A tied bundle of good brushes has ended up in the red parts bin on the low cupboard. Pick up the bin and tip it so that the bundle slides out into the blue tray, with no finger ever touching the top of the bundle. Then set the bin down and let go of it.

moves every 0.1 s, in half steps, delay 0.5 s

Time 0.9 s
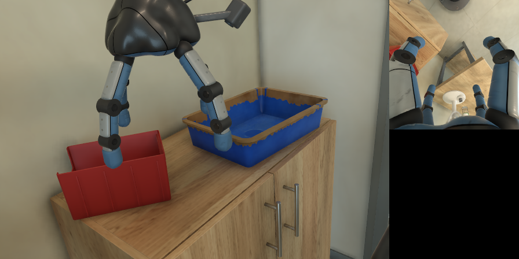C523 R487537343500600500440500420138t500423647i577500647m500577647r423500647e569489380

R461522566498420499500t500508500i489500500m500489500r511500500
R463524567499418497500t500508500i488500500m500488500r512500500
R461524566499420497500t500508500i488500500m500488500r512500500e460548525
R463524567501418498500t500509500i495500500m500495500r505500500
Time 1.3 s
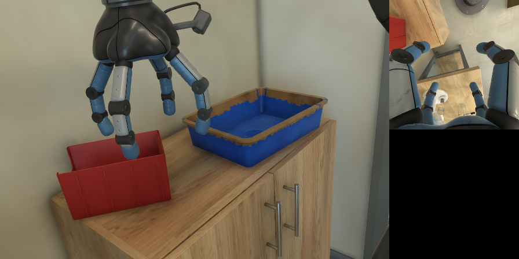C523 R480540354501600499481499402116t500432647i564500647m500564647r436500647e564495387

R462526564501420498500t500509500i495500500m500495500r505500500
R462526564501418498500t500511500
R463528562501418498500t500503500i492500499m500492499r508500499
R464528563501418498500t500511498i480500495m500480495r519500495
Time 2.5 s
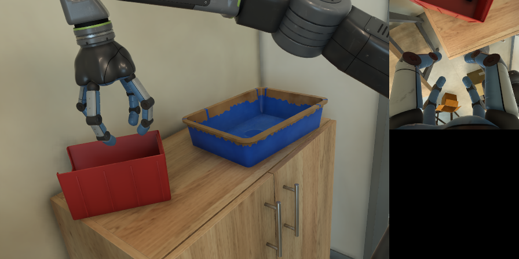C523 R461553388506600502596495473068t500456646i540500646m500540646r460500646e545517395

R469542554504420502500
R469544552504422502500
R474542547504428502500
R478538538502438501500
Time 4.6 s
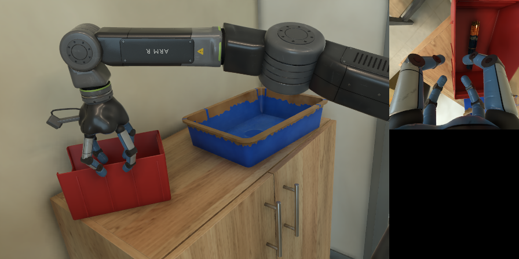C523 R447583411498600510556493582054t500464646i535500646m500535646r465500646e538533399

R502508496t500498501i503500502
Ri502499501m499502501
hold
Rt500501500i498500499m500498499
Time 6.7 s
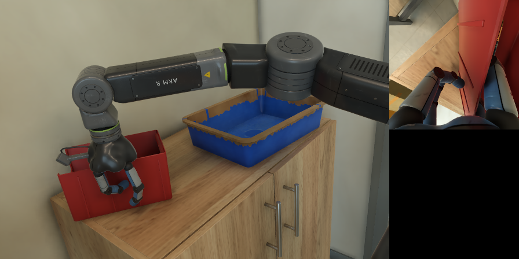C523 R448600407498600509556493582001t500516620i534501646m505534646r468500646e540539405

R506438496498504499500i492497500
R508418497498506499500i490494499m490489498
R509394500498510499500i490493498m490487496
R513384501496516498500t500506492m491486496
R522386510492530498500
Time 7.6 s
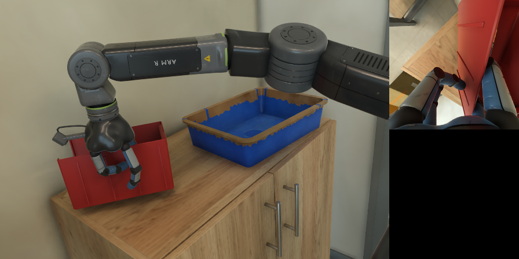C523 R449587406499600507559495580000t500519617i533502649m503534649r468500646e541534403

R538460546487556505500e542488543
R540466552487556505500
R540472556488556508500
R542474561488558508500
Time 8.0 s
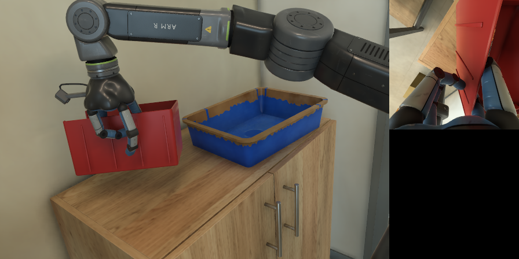C523 R454569409500600499576500565000t500518618i533502649m503533649r468500646e542528401

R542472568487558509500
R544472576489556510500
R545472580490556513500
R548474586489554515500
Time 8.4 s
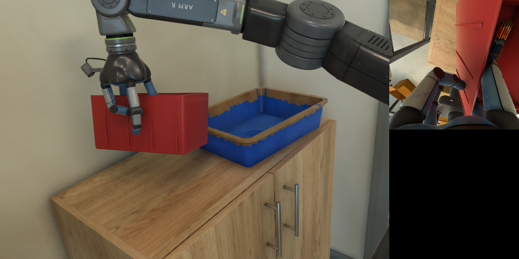C523 R460561417495599491594508534000t500519617i533502649m503534649r468500646e550525408

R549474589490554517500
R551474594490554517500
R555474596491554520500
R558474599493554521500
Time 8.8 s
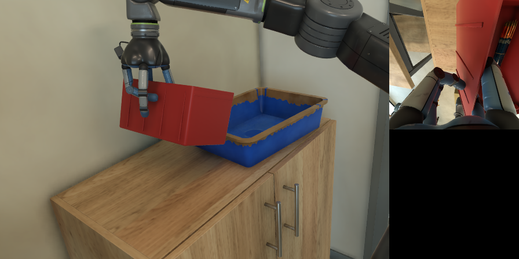C523 R467557428485598485599515498000t500518618i533502649m503533649r468500646e562523417

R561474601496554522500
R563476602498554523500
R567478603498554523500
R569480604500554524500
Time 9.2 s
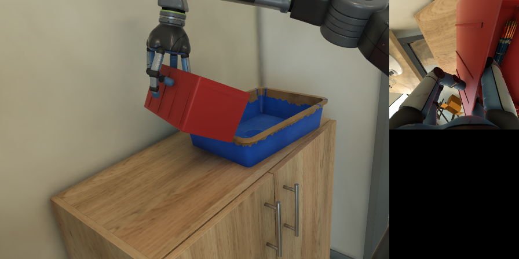C523 R475553444470594486591524465000t500519617i533502649m503534649r468500646e577521424

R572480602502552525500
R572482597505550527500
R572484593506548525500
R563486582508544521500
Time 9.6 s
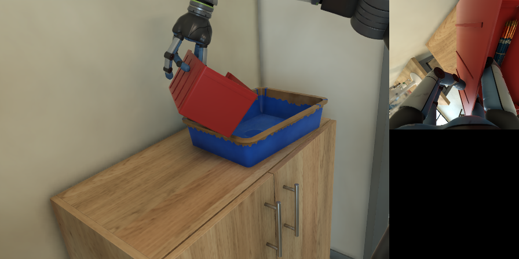C523 R485548462454589496570533437000t500519617i533502649m503534649r468500646e594519428

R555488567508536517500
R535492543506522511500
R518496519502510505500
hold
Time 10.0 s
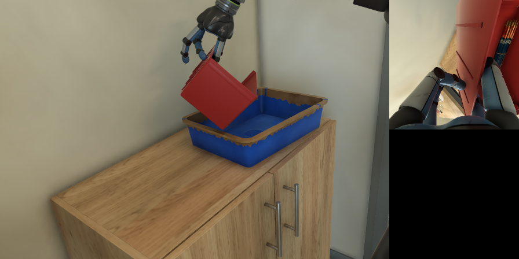C523 R497545480441580513540543419000t500518618i533502649m503534649r468500646e610518427

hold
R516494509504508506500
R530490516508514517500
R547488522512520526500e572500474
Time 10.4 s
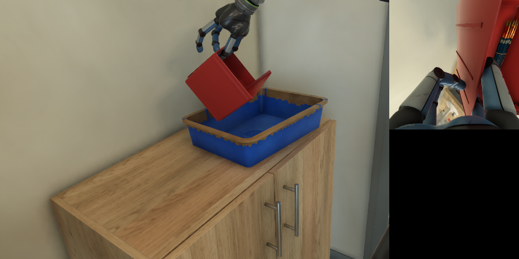C523 R507543493437572531515550415000t500519617i533502649m503534649r468500646e621516424

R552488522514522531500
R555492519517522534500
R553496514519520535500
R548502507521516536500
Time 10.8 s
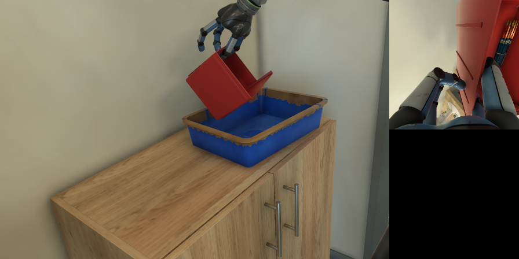C523 R508543494437570532512550415000t500518618i533502649m503534649r468500646e622516424

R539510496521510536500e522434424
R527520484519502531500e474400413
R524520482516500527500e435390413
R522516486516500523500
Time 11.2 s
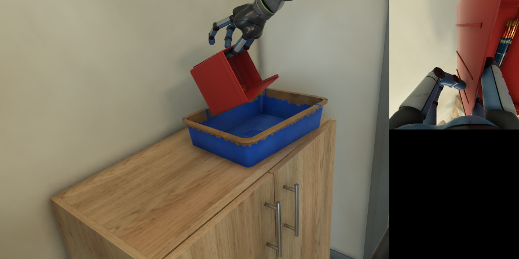C523 R516540499431555547492558419000t500519617i533502649m503534649r468500646e635515418

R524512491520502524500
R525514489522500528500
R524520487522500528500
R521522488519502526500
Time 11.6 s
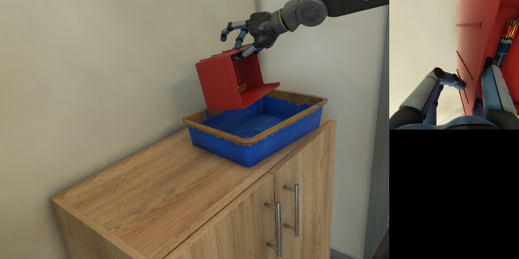C523 R523542499425533558473564428000t500519617i533502649m503534649r468500646e640505406

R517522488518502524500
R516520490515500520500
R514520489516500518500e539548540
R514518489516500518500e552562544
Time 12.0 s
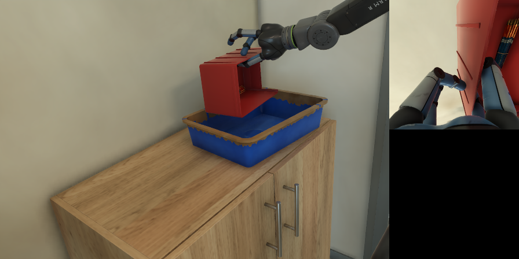C523 R527545497422516560464567435000t500519617i533502649m503534649r468500646e629493397

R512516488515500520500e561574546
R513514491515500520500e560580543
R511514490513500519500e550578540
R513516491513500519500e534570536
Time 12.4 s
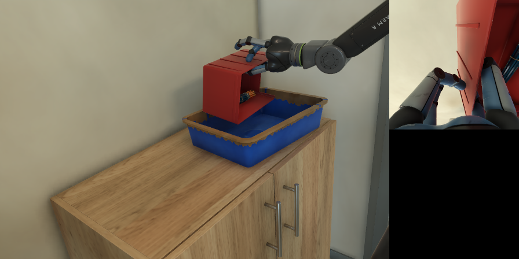C523 R530548494421498561454567443000t500519617i533502649m503534649r468500646e631497401

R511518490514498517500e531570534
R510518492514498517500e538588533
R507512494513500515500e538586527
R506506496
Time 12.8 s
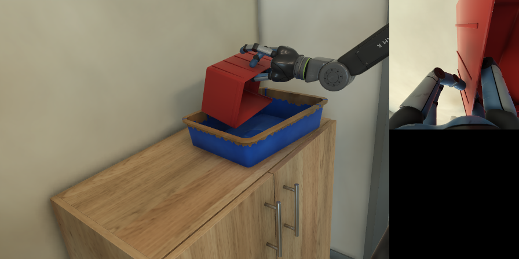C523 R533551493422484561446567449000t500519617i533502649m504535649r468500646e641508408

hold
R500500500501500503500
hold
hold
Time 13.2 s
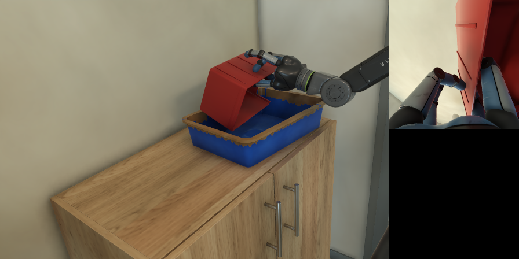C523 R535554491424471558440565453000t500519617i533502649m504535649r468500646e648521414

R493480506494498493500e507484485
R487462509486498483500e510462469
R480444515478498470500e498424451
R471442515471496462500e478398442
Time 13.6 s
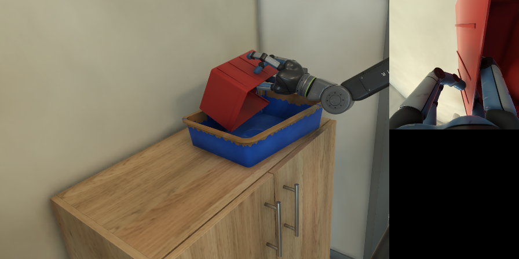C523 R536554490426466558437564456000t500519617i533502649m504535649r468500646e651528416

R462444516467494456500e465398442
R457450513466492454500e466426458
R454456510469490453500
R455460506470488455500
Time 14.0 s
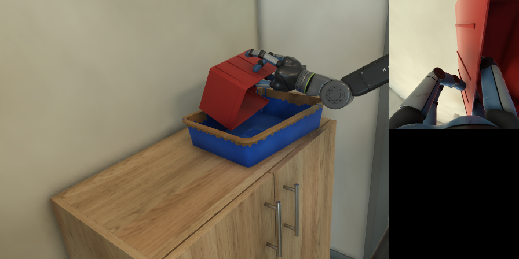C523 R535552491424471558440565453000t500520617i533502649m504535649r468500646e651525414

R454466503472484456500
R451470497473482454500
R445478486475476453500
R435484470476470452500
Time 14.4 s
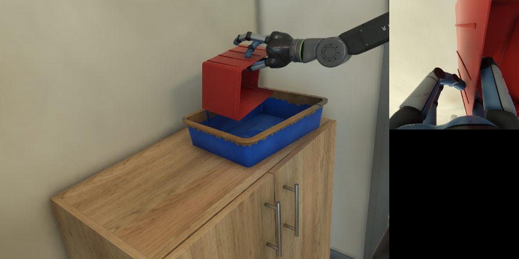C523 R528544494419503558459567439000t500519617i533502649m504535649r468500646e647509405

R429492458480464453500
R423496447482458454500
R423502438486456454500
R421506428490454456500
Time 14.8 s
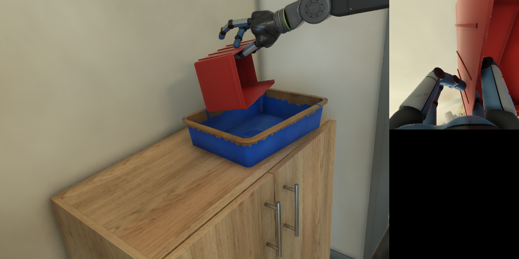C523 R520538495419535547483563425000t500520617i533502649m504535649r468500646e645514411

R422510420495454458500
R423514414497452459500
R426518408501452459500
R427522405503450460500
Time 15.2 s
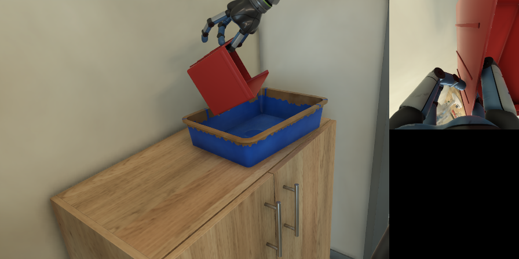C523 R508537488426562525516553417000t500519617i533502649m503534649r468500646e629517422

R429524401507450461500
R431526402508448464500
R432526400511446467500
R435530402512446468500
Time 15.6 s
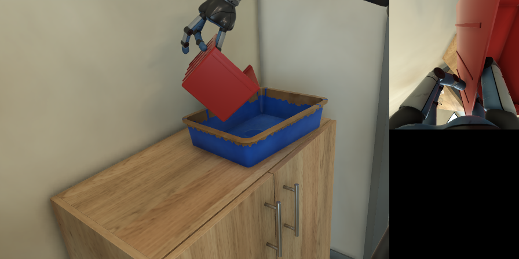C523 R494539474441580502552541425000t500519618i533502649m503534649r468500646e606516426

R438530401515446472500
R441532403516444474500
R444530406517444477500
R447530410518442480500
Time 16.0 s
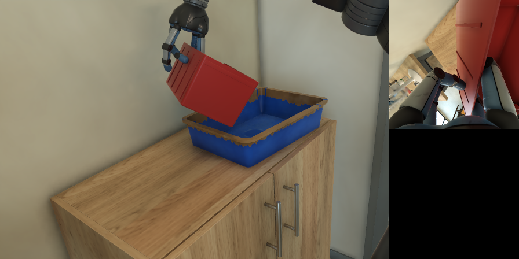C523 R482544456462592490580527447000t500519617i533502649m503534649r468500646e583517423

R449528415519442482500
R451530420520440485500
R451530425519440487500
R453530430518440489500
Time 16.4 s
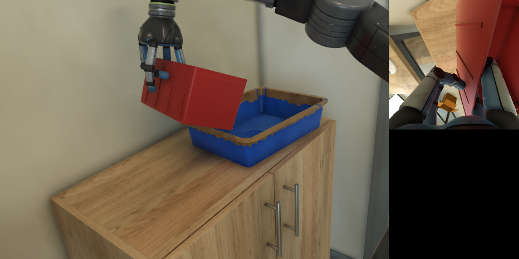C523 R471550439482598488596515478000t500518618i533502649m503534649r468500646e563519415

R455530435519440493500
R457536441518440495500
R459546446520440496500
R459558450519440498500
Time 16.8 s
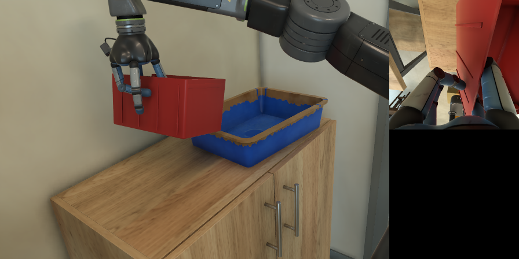C523 R462555424496600495599505515000t500519617i533502649m503534649r468500646e549522405

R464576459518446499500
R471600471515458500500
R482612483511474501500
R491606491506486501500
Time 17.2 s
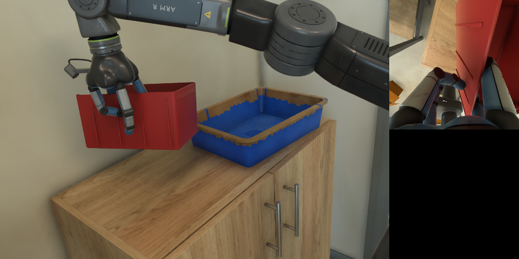C523 R454561413501600505587497550000t500518618i533502649m503533649r468500646e541525396

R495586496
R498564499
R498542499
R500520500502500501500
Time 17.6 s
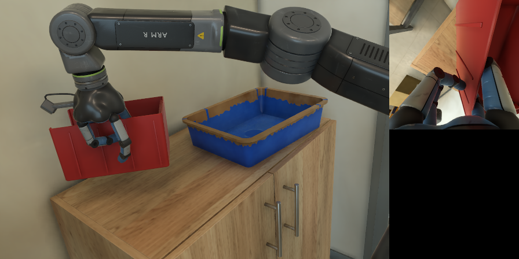C523 R448575406499599515565490575000t500519617i533501649m503533649r468500646e539528396

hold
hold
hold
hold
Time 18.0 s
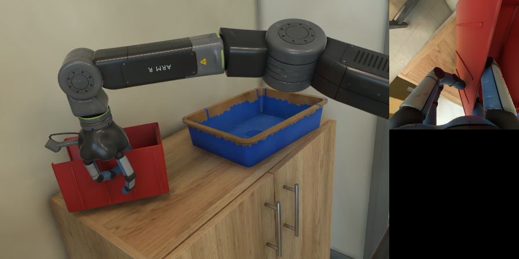C523 R446591404498599517560488579000t500519618i533501649m503533649r468500646e539533400

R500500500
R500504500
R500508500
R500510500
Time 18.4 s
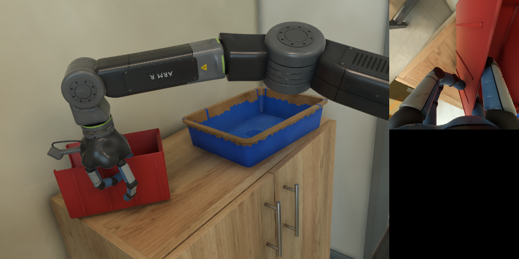C523 R446594404497599517560488579000t500518618i533501649m503533649r468500646e539534401

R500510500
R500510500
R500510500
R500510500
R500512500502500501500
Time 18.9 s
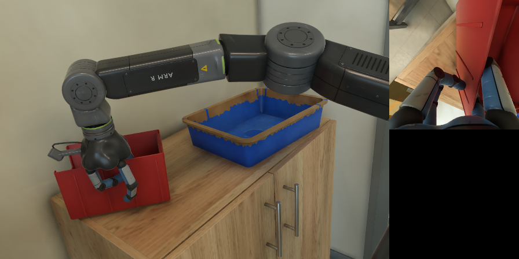C523 R446595404497599517561488579000t500519617i533501649m503533649r468500646e539534401

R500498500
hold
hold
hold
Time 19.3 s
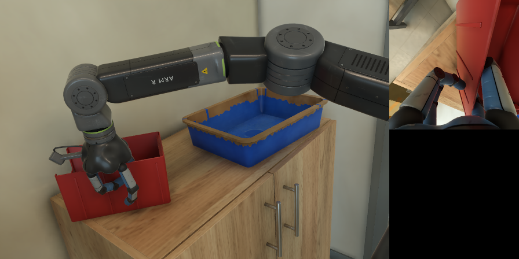C523 R446597404497598517561488579000t500519617i533501649m503533649r468500646e539535401

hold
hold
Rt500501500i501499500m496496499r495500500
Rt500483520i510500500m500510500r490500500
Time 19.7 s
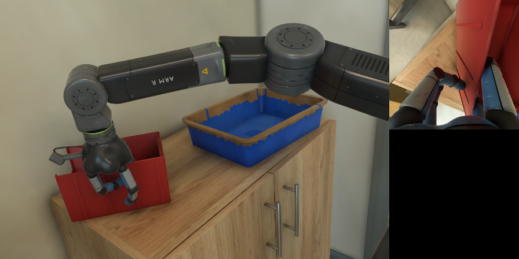C523 R446597405497598518561488579000t500519617i533501649m503533649r468500646e539535401

Rt500481520m500509500r490500500
Rt500485512i509500499m500509499
R500502500498500499500t500486506i504499499m499506499
Rt500488503i501499499m498502499
Rt500490502i500499498m498500499
Rt500490502m498499499
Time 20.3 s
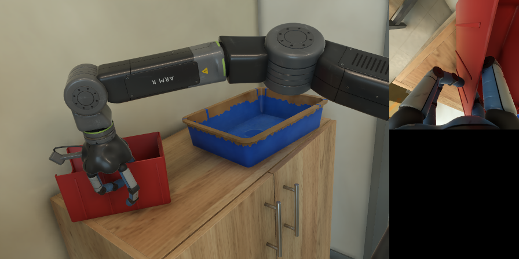C523 R446597405497598518561488579010t500511629i538501649m503537649r461500647e539535401

Rt500490502
Rt500490501
Rt500480506
Rt500478507
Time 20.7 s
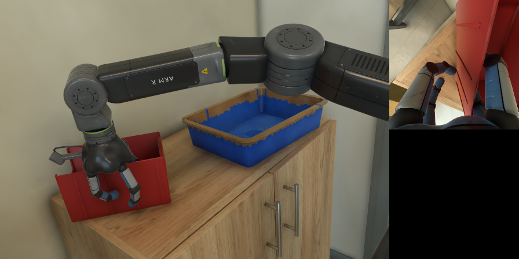C523 R446597405497599517561488579035t500493638i543501648m502544648r457500647e539535401

Rt500480505
R499498502t500491501i498500500m500498500r502500500
R498482510t500491500i504500500m500504500r497500500
R496460518t500488500i509500500m500510500r491500500
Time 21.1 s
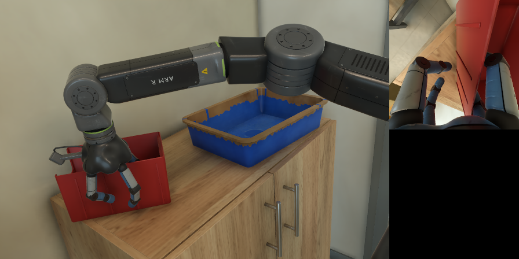C523 R446597405497599517561488579046t500481640i543500647m500543647r457500647e539535401

R497432521t500484500i515500500m500515500r485500500
R498412519t500483500i518500500m500517500r482500500
R500398515t500484500i517500500m500517500r483500500
R501390507r488500500
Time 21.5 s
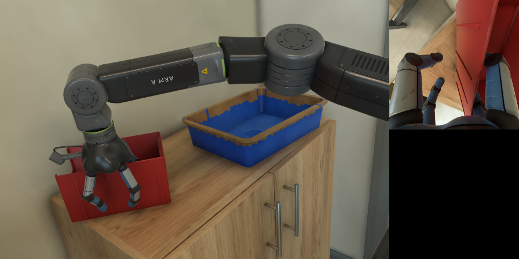C523 R446597405497599517561488579067t500459647i543500647m500542647r457500647e539535401

R513390500
R528396493
R537414491
R538434489
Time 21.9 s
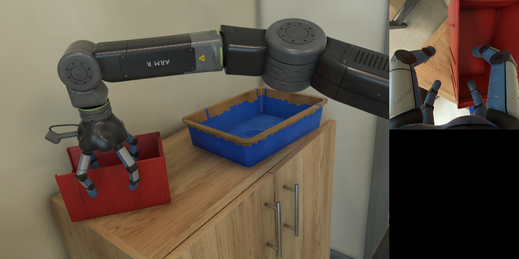C523 R446585408497599517560488579103t500440647i559500647m500559647r441500647e539532399

R528462493
R513482495500500500500
hold
hold
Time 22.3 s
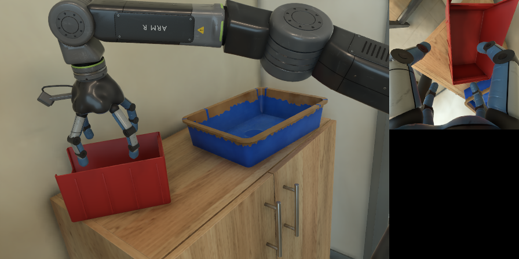C523 R448566408497599517560489579119t500432647i567500647m500567647r432500647e539526394

hold
hold
hold
hold
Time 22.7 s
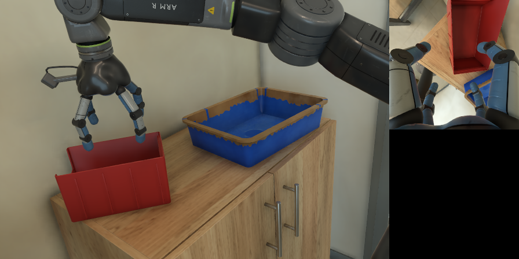C523 R453559407497599517560488579119t500432647i567500647m500568647r432500647e543520396

hold
hold
hold
hold
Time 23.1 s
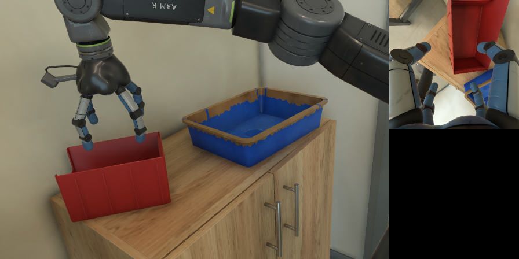C523 R453559407497599517560488579119t500432647i567500647m500568647r432500647e543520396

hold
hold
hold
